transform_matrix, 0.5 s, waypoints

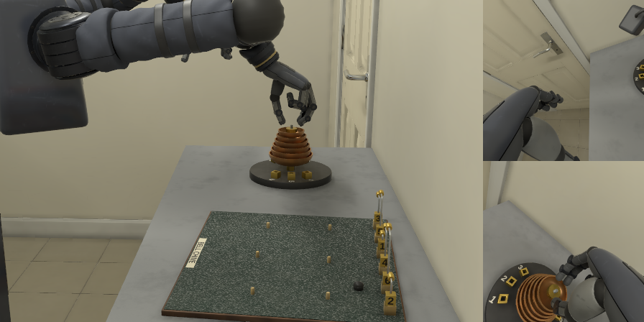R 562 -171 137, 1 0 -100, 90 -43 1, 26, tips 14 26 124, 24 67 125, 6 67 126, -10 40 63, -21 39 58. L 484 105 247, 0 0 -100, -100 0 0, 96, tips 15 12 123, 21 -106 124, 4 -106 125, -13 -107 122, -28 -104 102. Base. Camera -248 -1460 491, 45 85 -29, 88 -47 0
right matrix: 0.433 0.901 0.008 0.562 0.901 -0.433 0.001 -0.171 0.005 0.007 -1.000 0.137; gripper: 0.026; thumb: 0.014 0.026 0.124; index: 0.024 0.067 0.125; middle: 0.006 0.067 0.126; ring: -0.010 0.040 0.063; little: -0.021 0.039 0.058
left matrix: 0.001 -1.000 -0.001 0.484 -1.000 -0.001 -0.001 0.105 0.001 0.001 -1.000 0.247; gripper: 0.096; thumb: 0.015 0.012 0.123; index: 0.021 -0.106 0.124; middle: 0.004 -0.106 0.125; ring: -0.013 -0.107 0.122; little: -0.028 -0.104 0.102
base: 0.000 0.000 0.000

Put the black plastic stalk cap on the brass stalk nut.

right matrix: 0.526 0.850 0.008 0.541 0.850 -0.526 -0.001 -0.220 0.003 0.007 -1.000 0.159; gripper: 0.021; thumb: 0.015 0.028 0.124; index: 0.024 0.065 0.125; middle: 0.006 0.066 0.125; ring: -0.010 0.040 0.067; little: -0.021 0.039 0.059
